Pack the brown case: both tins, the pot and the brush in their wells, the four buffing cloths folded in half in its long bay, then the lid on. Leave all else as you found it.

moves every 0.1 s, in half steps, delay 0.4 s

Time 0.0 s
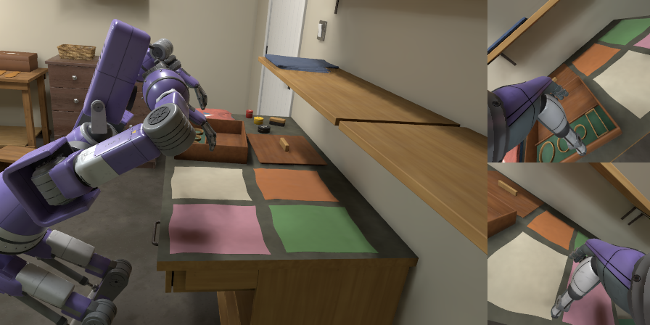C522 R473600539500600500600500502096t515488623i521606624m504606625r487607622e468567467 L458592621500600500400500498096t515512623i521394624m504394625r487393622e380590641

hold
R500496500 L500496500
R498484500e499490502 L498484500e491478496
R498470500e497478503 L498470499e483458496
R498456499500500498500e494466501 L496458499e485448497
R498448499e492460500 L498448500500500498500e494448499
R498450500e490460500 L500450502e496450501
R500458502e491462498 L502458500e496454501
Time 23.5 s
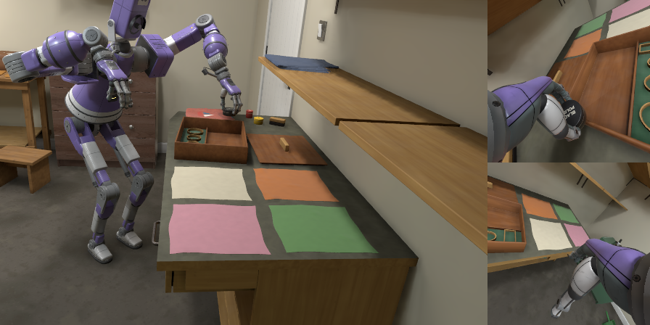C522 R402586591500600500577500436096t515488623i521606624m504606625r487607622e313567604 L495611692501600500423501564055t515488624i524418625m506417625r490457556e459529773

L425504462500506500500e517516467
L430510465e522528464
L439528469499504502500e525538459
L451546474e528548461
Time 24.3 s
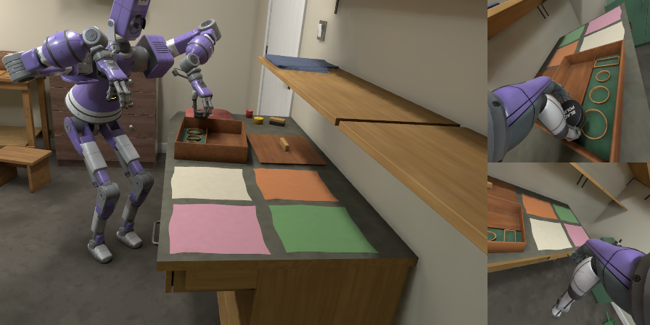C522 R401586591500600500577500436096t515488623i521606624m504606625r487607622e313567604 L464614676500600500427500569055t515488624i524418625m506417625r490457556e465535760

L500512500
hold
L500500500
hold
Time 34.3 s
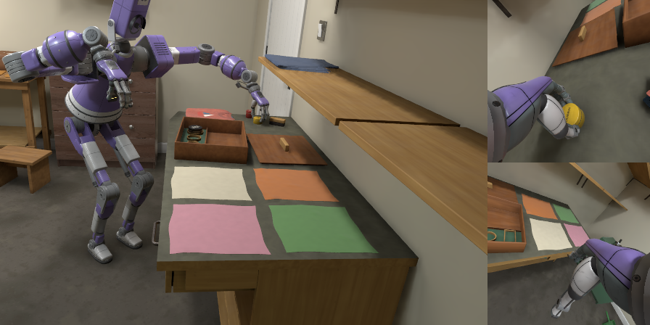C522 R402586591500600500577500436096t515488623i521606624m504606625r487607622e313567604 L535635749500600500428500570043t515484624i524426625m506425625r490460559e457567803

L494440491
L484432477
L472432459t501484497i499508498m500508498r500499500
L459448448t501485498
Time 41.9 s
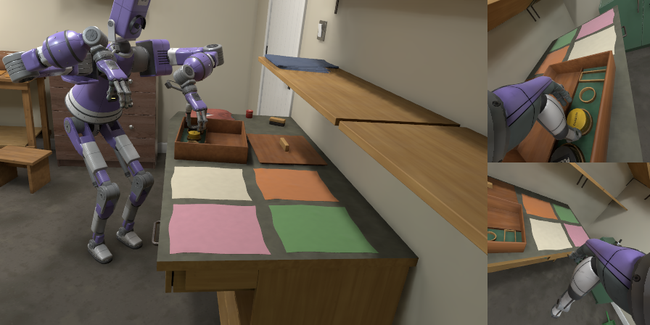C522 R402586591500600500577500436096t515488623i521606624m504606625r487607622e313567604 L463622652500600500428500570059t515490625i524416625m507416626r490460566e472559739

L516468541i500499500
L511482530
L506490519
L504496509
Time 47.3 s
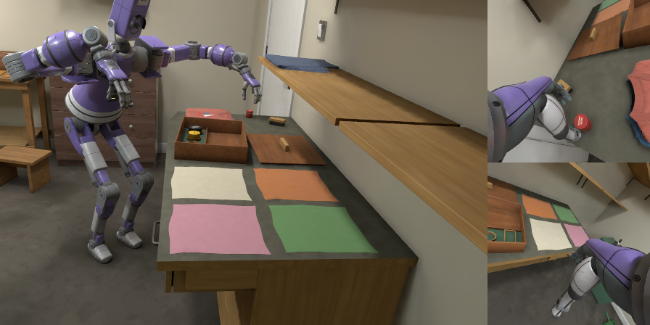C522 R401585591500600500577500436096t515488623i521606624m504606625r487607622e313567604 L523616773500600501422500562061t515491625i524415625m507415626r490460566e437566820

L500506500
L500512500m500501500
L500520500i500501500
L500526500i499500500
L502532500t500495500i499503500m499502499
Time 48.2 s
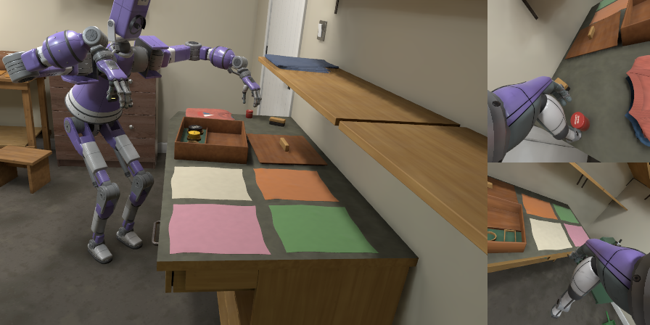C522 R402586591500600500577500436096t515488623i521606624m504606625r487607622e313567604 L523621773500600500422500563061t515491625i524415625m507416626r490460566e438566819

L502526500t500501500
L500518500m500499500
L500512500
hold
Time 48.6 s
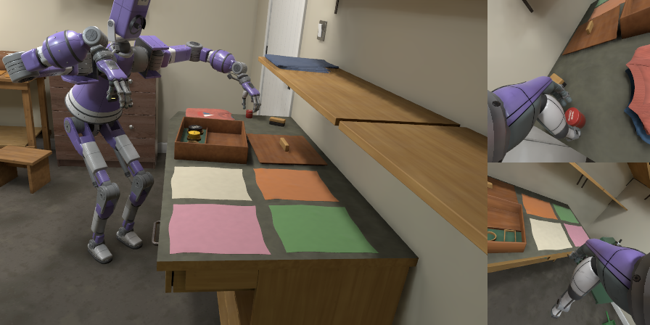C522 R402586591500600500577500436096t515488623i521606624m504606625r487607622e313567604 L523629773500600500422500563056t515488625i523417625m506418625r490460566e439567819

hold
Lt500498500i500503500m500503500
Lt500492500i500508500m500508500
Lt500489500i500512500m500512500
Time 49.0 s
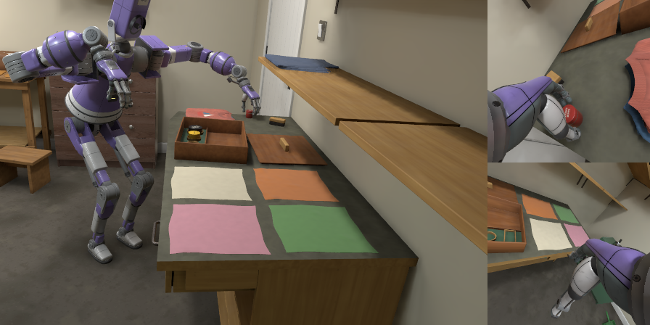C522 R402586591500600500577500436096t515488623i521606624m504606625r487607622e313567604 L523633773500600500422500563057t515489625i523417625m506417625r490460566e440567818

Lt500489500i500512500m500512500
Lt500499500i500501500m500501500
Lt500495499i500502499m500502499r500500499
Lt501489498i500504499m500504499r500500497
Lt501485497i499508499m500508498
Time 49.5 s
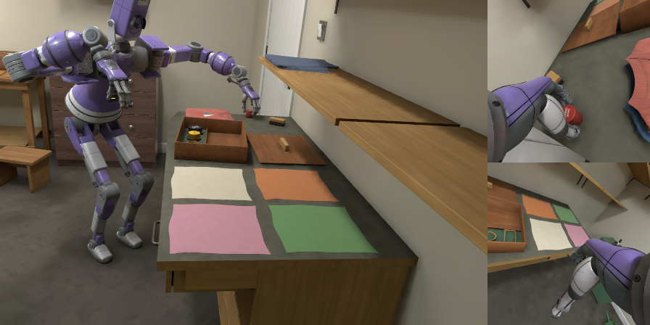C522 R402586591500600500577500436096t515488623i521606624m504606625r487607622e313567604 L523633773500600500422500563047t515485625i523422625m506422625r490460566e440567818

Lr500500497
Lt500487497i499507499m500509498r500500497
hold
Lr500500497
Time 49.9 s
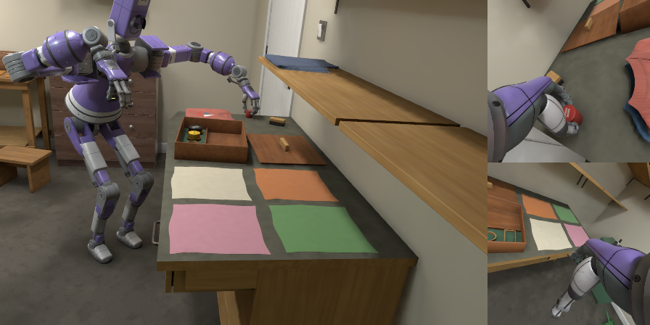C522 R402586591500600500577500436096t515488623i521606624m504606625r487607622e313567604 L523633773500600500422500563034t515478624i523429625m506428625r490460565e440567818

Lt501486497r500499497
hold
hold
L500486500r500499498
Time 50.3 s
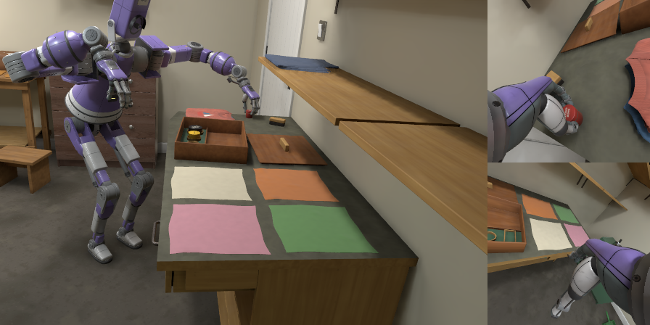C522 R402586591500600500577500436096t515488623i521606624m504606625r487607622e313567604 L523633773500600500422500563031t515477624i523431625m507430625r490460561e440567818

L500470498
L497450495
L493436487r500499499
L484430469
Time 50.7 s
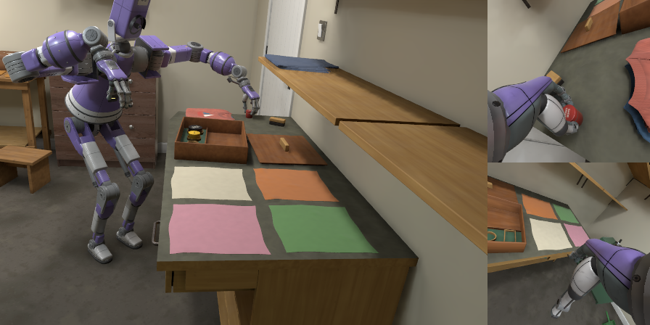C522 R402586591500600500577500436096t515488623i521606624m504606625r487607622e313567604 L523633773500600500422500563031t515477624i523431625m507430625r490459558e440567818

L476432448500502500500
L470444433
L467456421500502500500
L466472416e522510487
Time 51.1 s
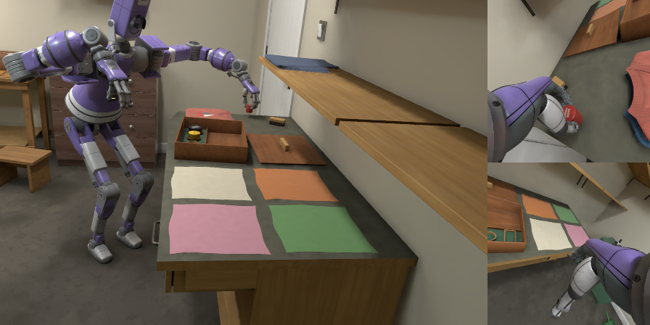C522 R402586591500600500577500436096t515488623i521606624m504606625r487607622e313567604 L522623772500600500422500563031t515477624i523431625m507430626r490458556e438566819

L465484412500502500500e524516486
L465492412
L463498410499504502500
L463502410
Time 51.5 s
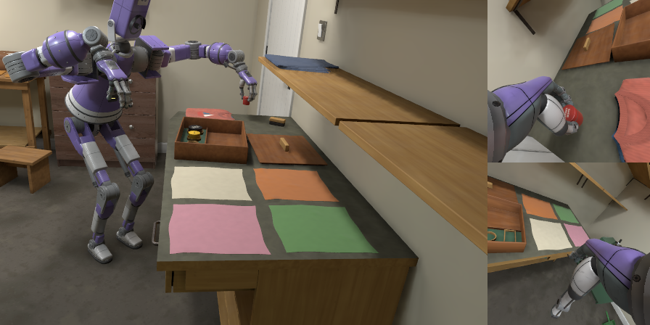C522 R402586591500600500577500436096t515488623i521606624m504606625r487607622e313567604 L517612761500600500423500563031t515477624i523431625m507430626r490457556e439565819

L463500410500502500500
L463500412500502500500
L463500410498504500500
L465500410
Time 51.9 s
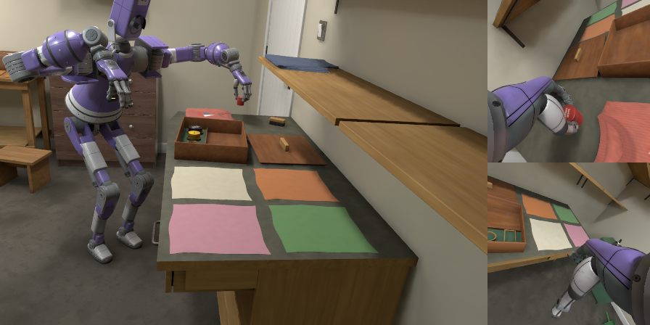C522 R402585591500600500577500436096t515488623i521606624m504606625r487607622e313567604 L508609739500600500424500565031t515477624i523431625m507430626r490457556e445568814

L465500412500502500500
L465500410500502500500
L465500412500502500500e545512428
L463498410e543512418
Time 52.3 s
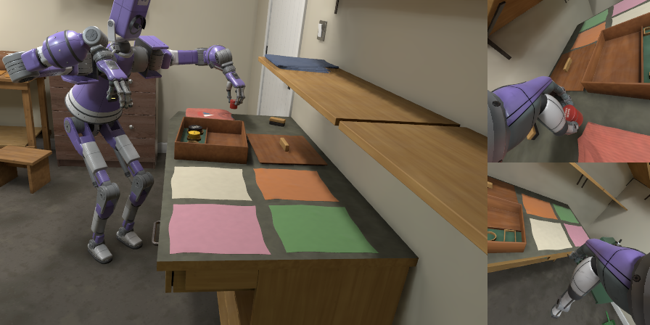C522 R402586591500600500577500436096t515488623i521606624m504606625r487607622e313567604 L500609720500600500425500566031t515477624i523431625m507430626r490457556e454572806

L463498410500504498500e538514415
L465502412e531512415
L463500410500502500500
L463500412
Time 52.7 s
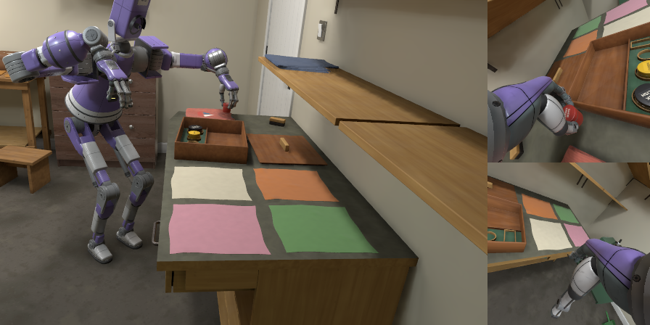C522 R402586591500600500577500436096t515488623i521606624m504606625r487607622e313567604 L493609701500600500426500567031t515477624i523431625m507430626r490457556e465576791

L463500410500502500500
L463500412
L463500412e505498406
L463500412e499494408
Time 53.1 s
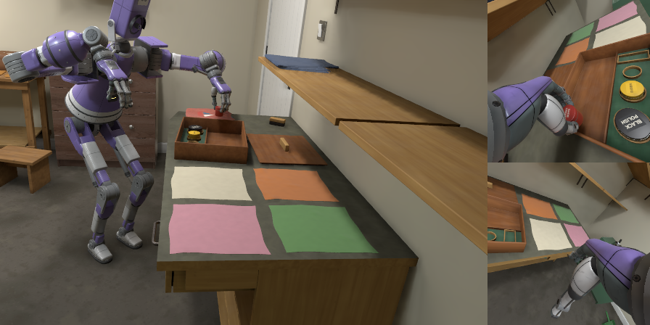C522 R402585591500600500577500436096t515488623i521606624m504606625r487607622e313567604 L485609682500600500427500568031t515477624i523431625m507430626r490457556e472579772

L461498413498502499500
L461500411
L462508414
L462522418500500500500
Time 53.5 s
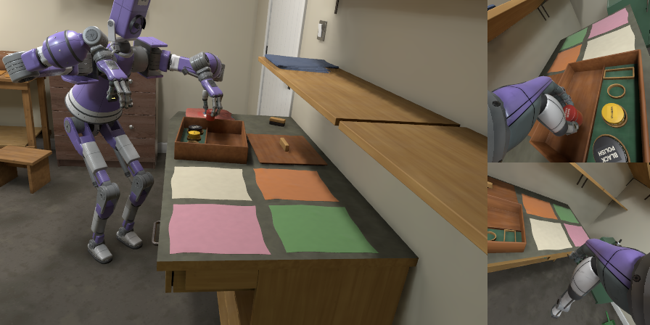C522 R402586591500600500577500436096t515488623i521606624m504606625r487607622e313567604 L477609665500600500428499569031t515477624i523431625m507430626r490457556e474580751

L465540428
L477554456e484518465
L492558483
L500544500
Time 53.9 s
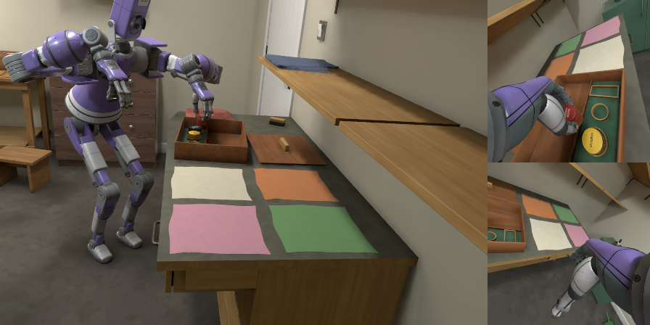C522 R402585591500600500577500436096t515488623i521606624m504606625r487607622e314567604 L469609646500600500428500570031t515477624i523431625m507430626r490457556e471580732

L500532502
L500514500
hold
hold
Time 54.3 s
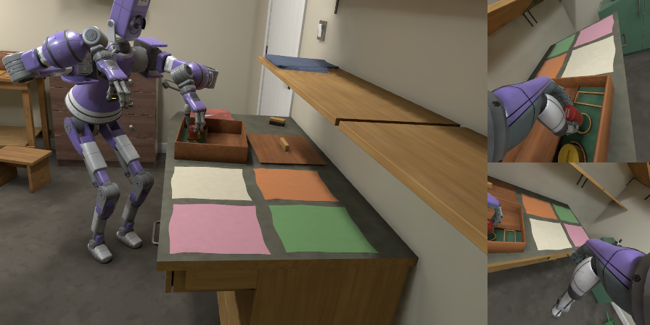C522 R401586591500600500577500436096t515488623i521606624m504606625r487607622e313567604 L463618634500600500428500570031t515477624i523431625m507430626r490457556e467583723

hold
hold
L500502500
L500504500
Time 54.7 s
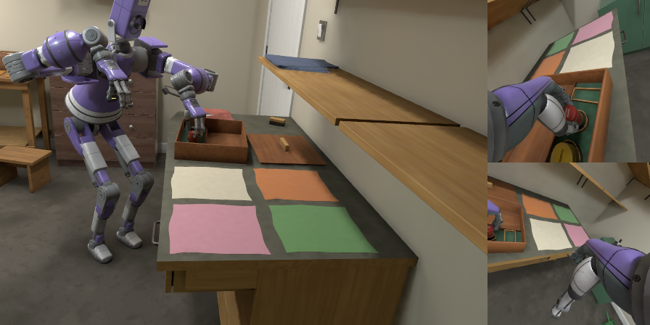C522 R402586591500600500577500436096t515488623i521606624m504606625r487607622e313567604 L463624634500600500428500570031t515477624i523431625m507430626r490457556e467586723

L498508500
L498510500
L500510500
L500510500
L500512500
L500512500
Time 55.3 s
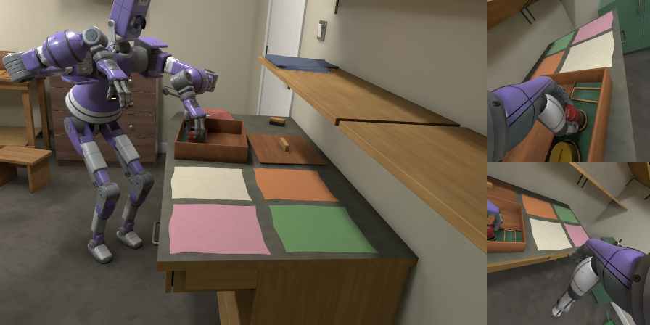C522 R402586591500600500577500436096t515488623i521606624m504606625r487607622e313567604 L463625634500600500428500570031t515477624i523431625m507430626r490457556e467587723

L500510500
L500508500
L500506500
hold
